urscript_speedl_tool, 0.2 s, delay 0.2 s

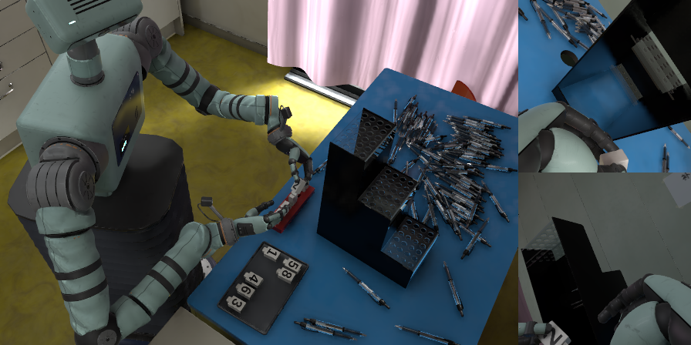R 37 941 698, 66 14 74, 73 -39 -57, 19, tips 13 17 104, 12 62 105, 6 36 60. L 96 929 768, -1 18 -98, -79 -61 -11, 9, tips 13 -28 104, 18 -49 105, 3 -49 105. Base. Camera 1081, -1 76 65, 100 1 0

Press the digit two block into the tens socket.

speedl(in_tool([0.001, -0.003, -0.009, 1.03, -0.09, -0.27]), a=5) # right
rq_move(193) # right
set_thumb([0.000, 0.000, 0.000]) # right
set_index([0.000, 0.000, 0.000]) # right
set_middle([0.000, 0.000, 0.000]) # right
speedl(in_tool([-0.036, -0.020, -0.043, -0.33, -0.60, 0.78]), a=5) # left
rq_move(255) # left
set_thumb([0.000, 0.000, 0.000]) # left
set_index([0.000, 0.000, 0.000]) # left
set_middle([0.000, 0.000, 0.000]) # left
set_base([0.000, 0.000, 0.00])
